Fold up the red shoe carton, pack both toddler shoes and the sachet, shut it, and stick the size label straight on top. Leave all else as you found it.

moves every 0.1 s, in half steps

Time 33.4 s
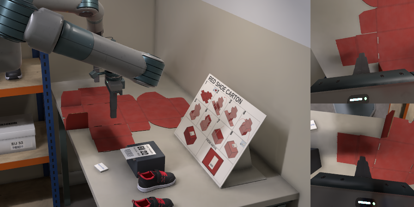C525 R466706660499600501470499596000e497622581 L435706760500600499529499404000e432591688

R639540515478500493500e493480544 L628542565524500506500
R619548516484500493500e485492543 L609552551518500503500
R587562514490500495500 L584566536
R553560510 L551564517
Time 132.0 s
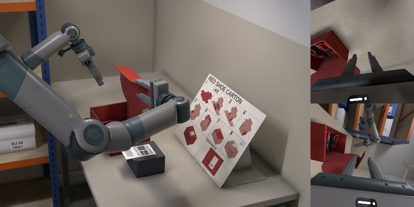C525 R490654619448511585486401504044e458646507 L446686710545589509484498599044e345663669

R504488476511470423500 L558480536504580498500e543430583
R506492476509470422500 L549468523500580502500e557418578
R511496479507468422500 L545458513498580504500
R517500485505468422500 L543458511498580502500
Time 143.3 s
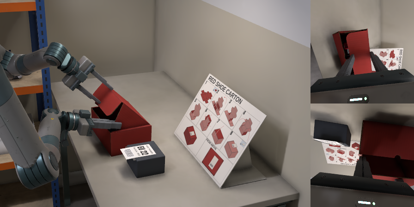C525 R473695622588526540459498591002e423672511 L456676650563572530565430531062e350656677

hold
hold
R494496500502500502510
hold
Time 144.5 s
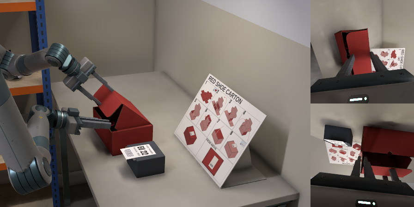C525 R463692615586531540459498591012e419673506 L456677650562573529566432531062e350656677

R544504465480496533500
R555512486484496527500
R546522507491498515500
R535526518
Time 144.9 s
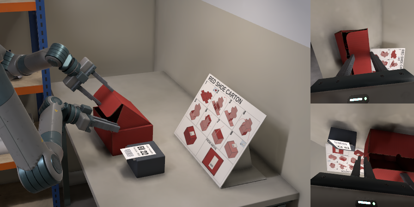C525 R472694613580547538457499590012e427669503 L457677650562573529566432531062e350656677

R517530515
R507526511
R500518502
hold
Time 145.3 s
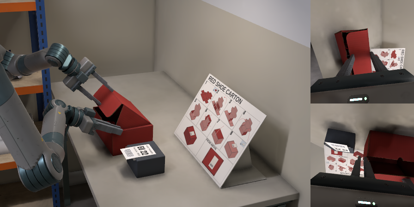C525 R474698614580547538457499590011e427669504 L456677650562573529566432531062e350656677

hold
hold
L504502502500500500478
L510504505
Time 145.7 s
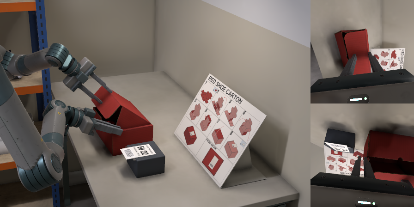C525 R474698614580546538457499590011e426670504 L456678650562573529566432531047e350656677

L514508507502502498500
L515510509
L514518507505502492500
L508524505507500488500
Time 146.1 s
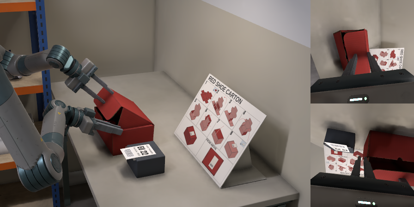C525 R474698615580546538457499590012e426670504 L458678651564571529565430530040e350656677

L498538498509500481500
L486544493512500477500
L479550489505500490500
L475550486495500510500
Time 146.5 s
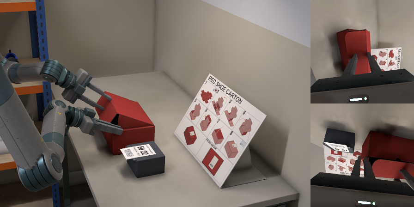C525 R474698615580546538457499590012e426670505 L456686650571563532557422526040e341661675

L475548486484500533500
L475548486479500547500e546478507
L483532489481500539500
hold
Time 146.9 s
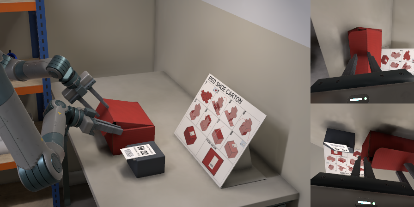C525 R474698615580546538457499590012e426670505 L453693648557578526571438533040e346659675

hold
hold
hold
R504496498496500504500 L508490499500510504514
R512486503493500508500 L516480499498516506500
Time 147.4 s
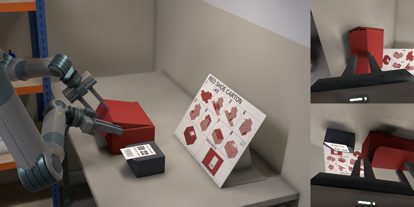C525 R474698615580546538457499590012e427670505 L453693648554581524574441533040e347658676

R530482508493496508500e539482513 L524470498495520512500
R547484517496490506500e550474505 L528468494493516516500
R557490520498486502500e554468496 L531462488493510520500
R557498520500484500500e549468493 L531460484492504524500
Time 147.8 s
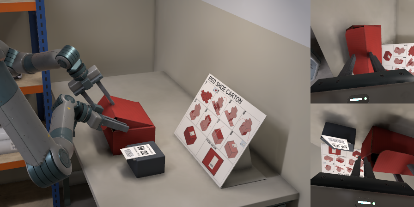C525 R479696617577550539455500589012e433666505 L457689648550585517580447528054e355653678

R541508515 L531456486492500526500
R521518509 L529458488490500525500
R506526506 L520468493
R500526504500498500500
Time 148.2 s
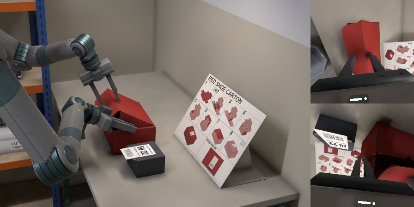C525 R486697619575550544449499586011e437664505 L463682645536592512588462529054e368646676

L500494500500500502500
hold
R498520500
hold
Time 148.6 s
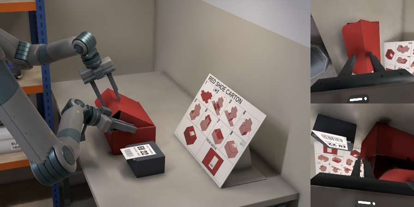C525 R486698619575548545449499586011e436664504 L463681645535593512588463529054e369645676

hold
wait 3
L500500504
L502500504
hold
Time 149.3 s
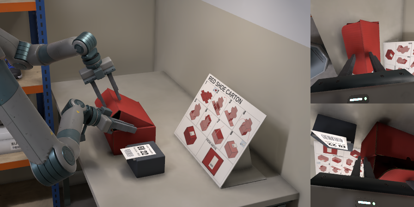C525 R486698619575548545449499586011e436664504 L463681645535593512588463529054e369645676

hold
hold
L492502497503500492508
L486506495505502484500
L480510493505502478500
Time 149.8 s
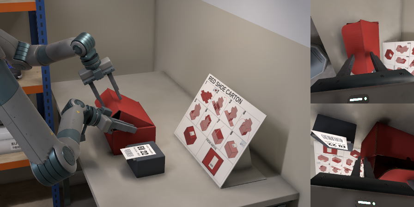C525 R486698619575548545449499586011e436664504 L463682645537592513587461529062e367646676

L482510495505502478500
L500508500
L518508507
L533506510502500498500
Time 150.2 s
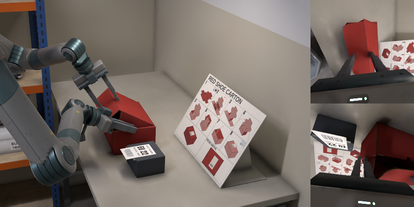C525 R486698619575548545449499586011e436664504 L461683645547587515583450527062e361650677

L537506512
L537508512
L535508512
L525508510
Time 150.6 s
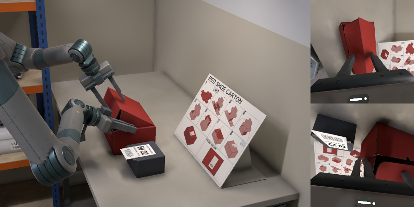C525 R486698619575548545449499586011e436664504 L468685647547587516583450527062e365648676

hold
hold
hold
L498510500
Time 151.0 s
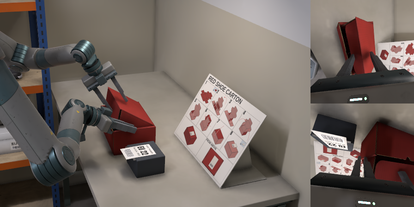C525 R486698619575548545449499586011e436664504 L469685647547587516583450527062e365648676

L494520500
L492530497
L490532497
L488530497
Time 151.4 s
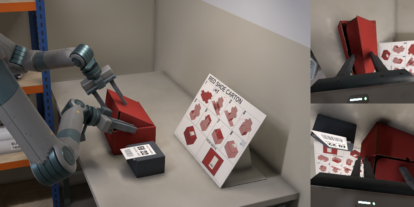C525 R486698619575548545449499586011e436664504 L468689647548587516582450527062e364649675

L484528497
L472516492
L459508489
L451510485
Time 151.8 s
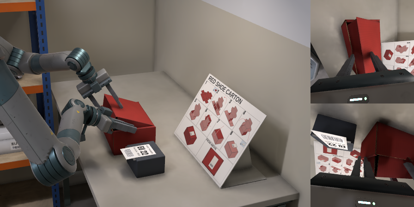C525 R486698619575548545449499586011e436664504 L463692645548586516582450527062e360652675

L453518487
L467520490
hold
hold
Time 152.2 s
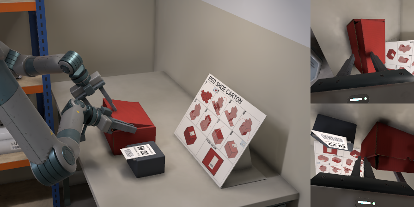C525 R486698619575548545449499586011e436664504 L458695644548586516582450527062e355654676

hold
R500506498496502504519 L496520504500500502490
R502494494 L493538508
R499482490496504504500 L491546507
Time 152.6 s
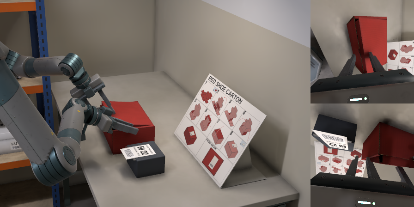C525 R487698619575549545449498586030e436664504 L458697644547587516583450527052e354655675

R494468474496506500500 L493542508
R476458438496514498500e494498472 L494532502
R456458407496516494500e481500447 L494520500500500498500
R457478397487502479500 L492490503500500496500
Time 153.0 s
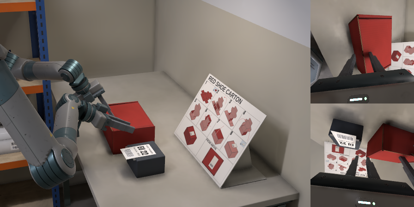C525 R483692609578550538455501589030e436663500 L457704645548587516582450527052e352657675

R468498408476482462500 L488454507503500492500
R479514424463468449500 L485416521505500486500
R480520437457466445500e507468424 L480400529505500482500
R475520446452470445500e503476448 L484422525505500486500
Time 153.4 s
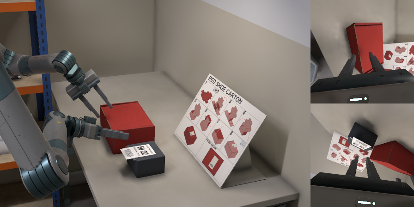C525 R479694596583536543446532578030e435659485 L455691648554582517578443525052e349655679

R471518454450474445500e500484464 L489456515503500492500
R471516460445480446500e495494480
R470516464443484448500e495500492
R472516468439488450500e494504502
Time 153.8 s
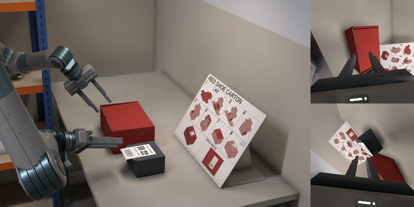C525 R474697589587524544453570554030e434657480 L454688649556581518577441525052e347654681

R470518474437490454500e495508508
R471520480435492458500e495510516
R473520484432494461500
R477522486430496465500
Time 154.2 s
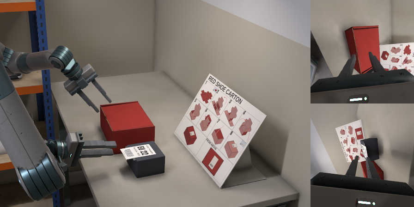C525 R470700585590518541472594520030e433659482 L454688649556581518577441525052e347654681

R479522489432498471500
R484518493449500481500
hold
hold
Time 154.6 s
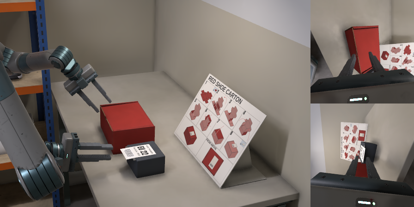C525 R468703584591519536482598493030e432661485 L454688649556581518577441525052e347654681

hold
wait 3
L496498498
R498500498
hold
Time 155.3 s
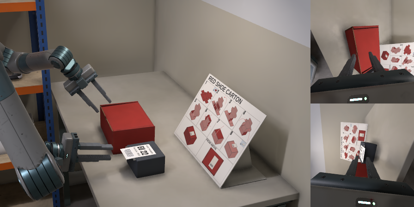C525 R468703584591519536482598493030e432661485 L454688649556581518577441525052e347654681

hold
R498498500 L498498500
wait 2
R537508516e523494516 L498498500500500500474
R572516531e536488528
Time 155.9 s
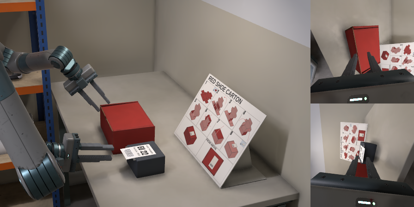C525 R470704585591519536482598493030e432661485 L454688649556581518577441525027e347654681

R588518536
R570512529
R539504515
hold
